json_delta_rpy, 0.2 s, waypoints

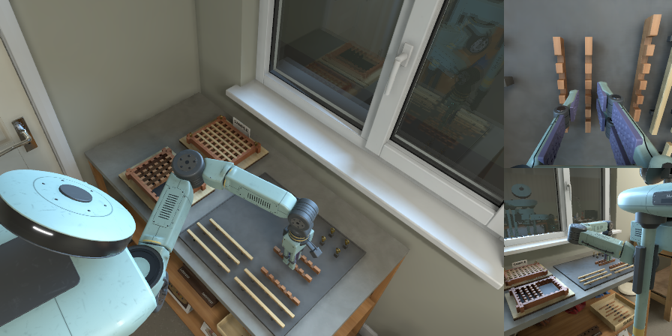R 681 -96 54, 0 0 -100, -99 -14 0, 27. Base. Camera 141 -542 1250, 41 52 -75, 81 -58 4

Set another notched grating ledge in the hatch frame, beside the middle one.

{"arm": {"position": {"x": 0.0, "y": 0.0, "z": -14.0}, "rotation": {"roll": 0.0, "pitch": -0.1, "yaw": 0.0}}, "base": {"forward": -0.7, "left": 0.2, "turn_left": 0.0}}
